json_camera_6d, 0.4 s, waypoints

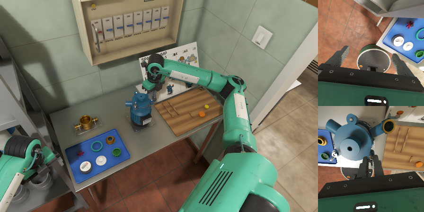R -35 -52 1049, -10 63 77, 69 -51 51, 14. L -424 257 765, -9 63 77, 62 -57 54, 110. Base. Camera 996, 9 -63 -77
{"right": {"position": [-0.035, -0.052, 1.049], "rotation": [-0.713, -0.585, 0.387, 0.694, -0.509, 0.508], "gripper": 0.014}, "left": {"position": [-0.424, 0.257, 0.765], "rotation": [-0.777, -0.529, 0.341, 0.623, -0.566, 0.540], "gripper": 0.110}, "base": [0.000, 0.000, 0.000]}

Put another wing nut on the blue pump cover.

{"right": {"position": [-0.037, -0.044, 1.058], "rotation": [-0.712, -0.585, 0.388, 0.695, -0.509, 0.508], "gripper": 0.000}, "left": {"position": [-0.424, 0.257, 0.764], "rotation": [-0.777, -0.530, 0.341, 0.623, -0.566, 0.539], "gripper": 0.110}, "base": [0.000, 0.000, 0.000]}
